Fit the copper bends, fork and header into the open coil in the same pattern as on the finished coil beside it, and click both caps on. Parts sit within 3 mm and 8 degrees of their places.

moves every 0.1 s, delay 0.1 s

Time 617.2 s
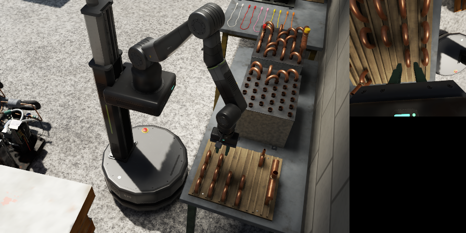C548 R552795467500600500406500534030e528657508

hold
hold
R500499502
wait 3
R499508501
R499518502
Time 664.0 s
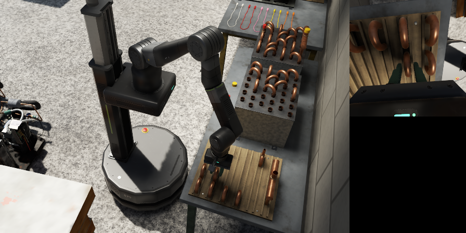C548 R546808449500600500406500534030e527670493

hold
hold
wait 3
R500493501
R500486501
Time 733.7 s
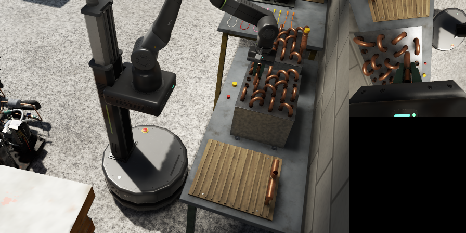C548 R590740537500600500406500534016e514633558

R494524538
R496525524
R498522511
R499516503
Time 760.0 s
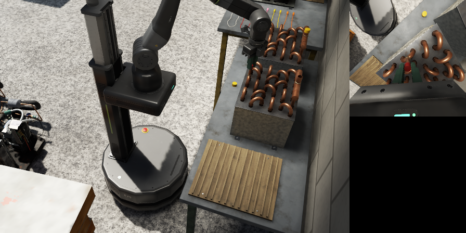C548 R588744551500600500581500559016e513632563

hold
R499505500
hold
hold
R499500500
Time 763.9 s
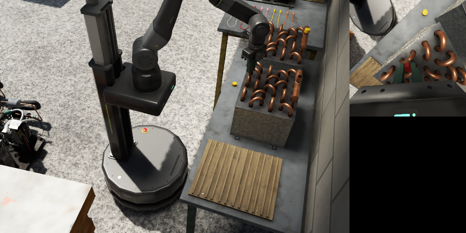C548 R588748551501600500581500559016e515634563

R499496500
R499493500
hold
hold
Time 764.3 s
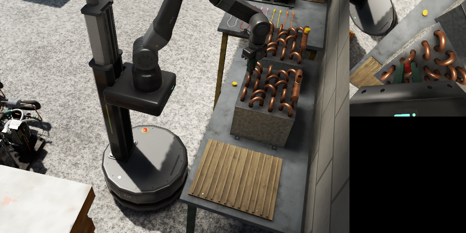C548 R589747551500600500581500559016e515633563

hold
R499502499
R498505500500500500515
R498504500
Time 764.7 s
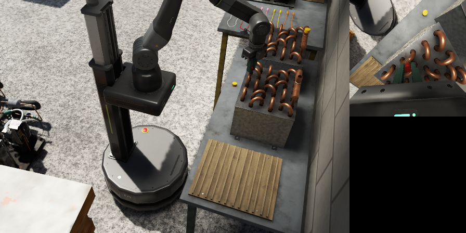C548 R588748551500600500581500559016e515633563

hold
hold
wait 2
R499493500
R499488500
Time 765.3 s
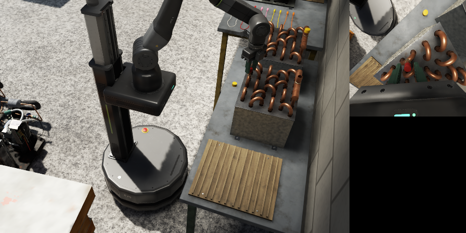C548 R588747551500600500581500559031e515633563

R499486500
R499487500
R499492500
hold
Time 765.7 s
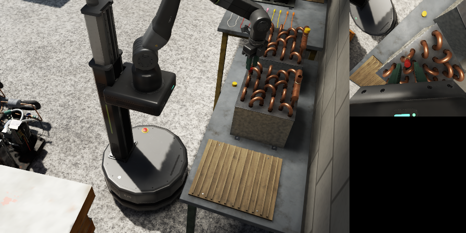C548 R588742551500600500581500559031e512632563

hold
R498500500500500500468
hold
R499499500
hold
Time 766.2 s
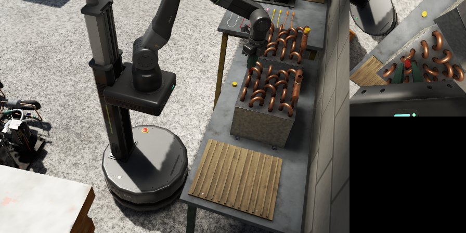C548 R588743551500600500581500559000e512632563

hold
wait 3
R499502500
R499505500
R499507500
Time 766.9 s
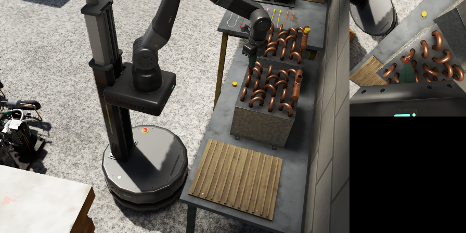C548 R588743551500600500581500559000e513632563

R499507500
R499507500
R499510499
R499513499
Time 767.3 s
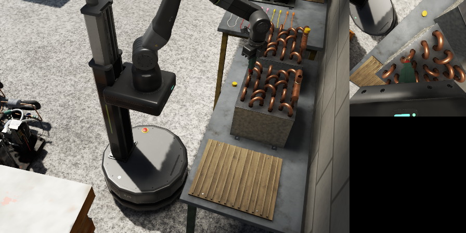C548 R588744551501600499581500559000e513632563

R499515500
R499516500
hold
hold
R499510499
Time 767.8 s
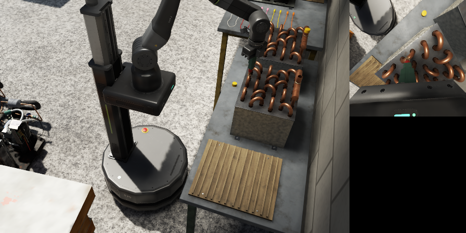C548 R588744551502600499581499559000e514633563

R499505499
R499500500
R499496500500500501531
R499495499
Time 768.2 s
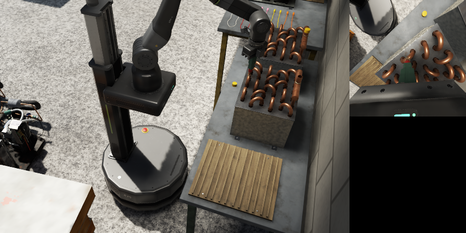C548 R588744551500600500581500559000e513633563

hold
hold
hold
hold
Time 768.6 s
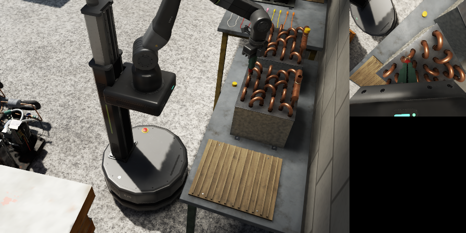C548 R588743551500600500581500559023e513632563

hold
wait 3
R499503500
R499507500
R499509500
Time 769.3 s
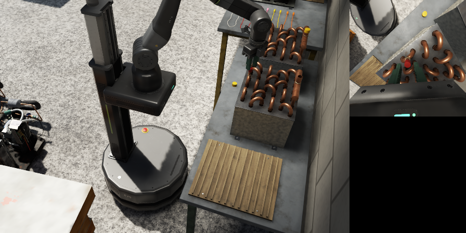C548 R588744551500600500581500559031e514633563

R499508500
R499505500
hold
hold
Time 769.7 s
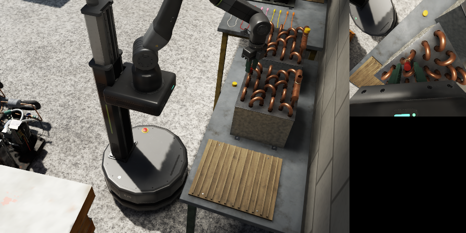C548 R588747551500600500581501559031e515633563

R498499500500500500469
hold
hold
hold
hold
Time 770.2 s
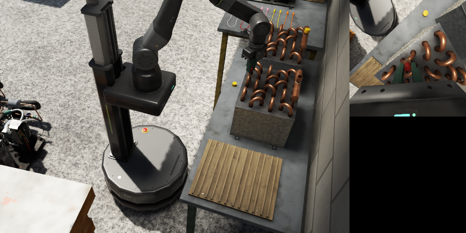C548 R588747551500600500581501559017e515633563

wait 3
R499496500
R499494500
R499495500
hold
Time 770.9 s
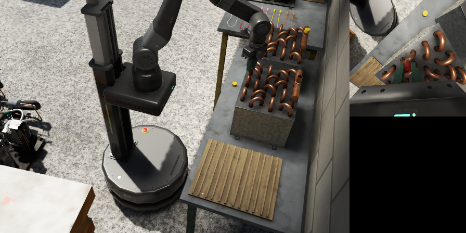C548 R588746551500600500581501559016e514633563

hold
hold
R499502500
R499505500500500499515
hold
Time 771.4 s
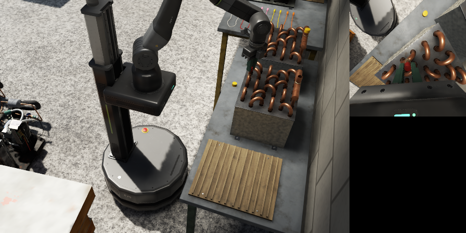C548 R588747551500600500581501559016e515633563

hold
hold
hold
R499500499
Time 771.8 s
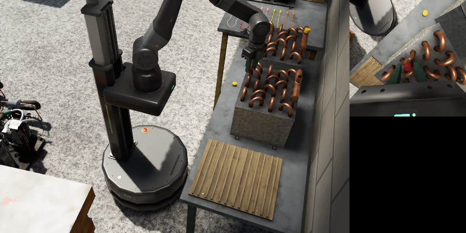C548 R588747551500600499581500559031e515633563

hold
hold
hold
R499494500
R499489500
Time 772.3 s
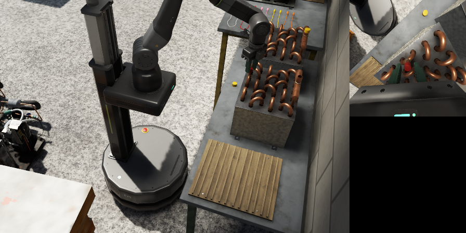C548 R588747551500600500581500559031e514633563

R498488500
R498489500
R499493500
hold
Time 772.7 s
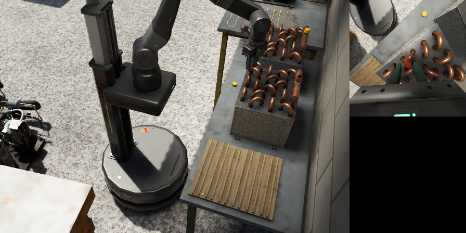C548 R588743551500600500581500559031e512632563

hold
R499500500500500500468
hold
hold
hold
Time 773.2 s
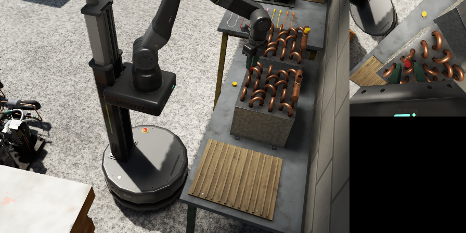C548 R588743551500600500581500559028e512632563

hold
hold
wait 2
R498502500
R499504500
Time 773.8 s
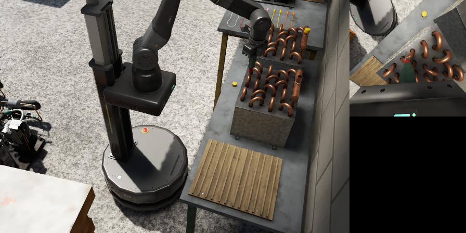C548 R588743551500600500581500559000e512632563

R499505500
R499506499
R499506499
R499509499
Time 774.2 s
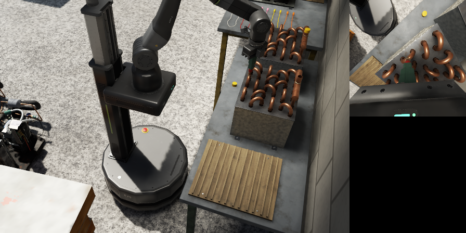C548 R588744551501600500581500559000e513632563

R499512499
R499515499
R499517499
R499519499
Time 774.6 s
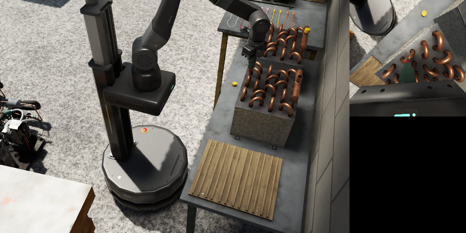C548 R588744551502600500581499559000e514633563

R499520499
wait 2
R499516499
R499512499
R499507499
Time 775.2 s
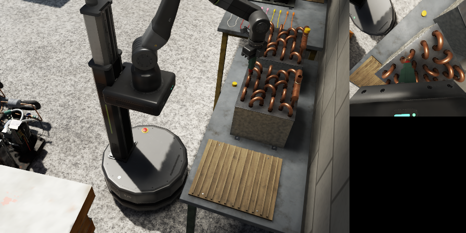C548 R588744551501600500581499559000e514633563

R499502499
R499498499
R499495499500500500531
hold
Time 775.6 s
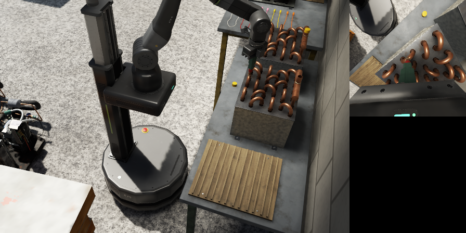C548 R588744551500600500581500559000e513632563

hold
hold
hold
hold
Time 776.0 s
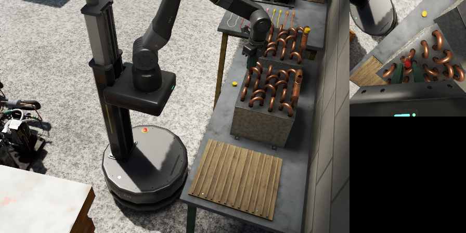C548 R588743551500600500581500559031e513632563

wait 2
R499503500
R499507500
R499509500
R499508500
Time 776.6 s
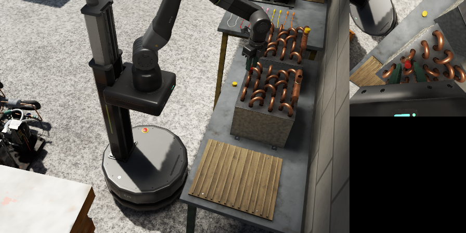C548 R588745551500600500581500559031e514633563

R499505500
hold
hold
R498499500500500500469
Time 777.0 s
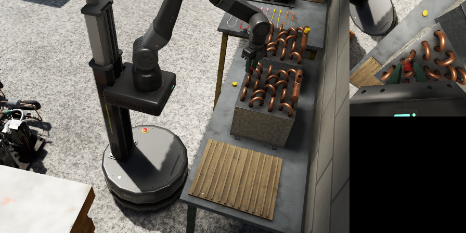C548 R588747551500600500581500559031e515633563

hold
hold
hold
hold
hold
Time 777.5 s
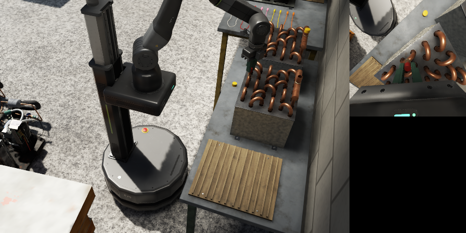C548 R588747551500600500581500559016e515633563

hold
hold
R499497500
R499494500
R499494500
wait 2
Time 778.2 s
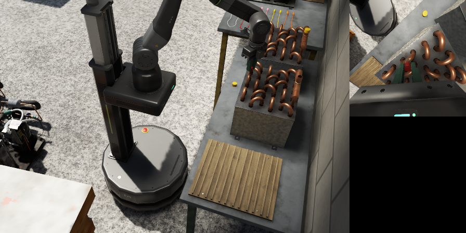C548 R588746551500600500581500559016e514633563

hold
R499502500
R499503500
R499504500
R499503500500500500515
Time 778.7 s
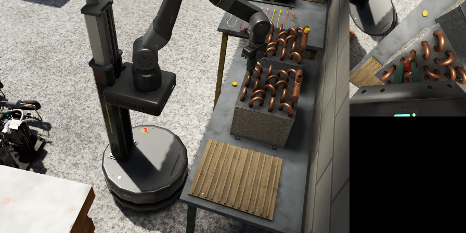C548 R588747551500600500581500559016e515633563

R499502500
hold
hold
R499499499
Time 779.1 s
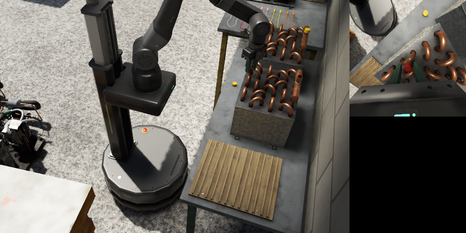C548 R588748551500600500581501559031e515633563

hold
hold
hold
R499494500
R499487501
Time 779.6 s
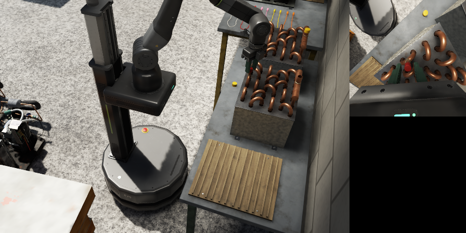C548 R588747551500600500581500559031e515633563

R498483503
R498483508
R497491521
R497502534500498500508
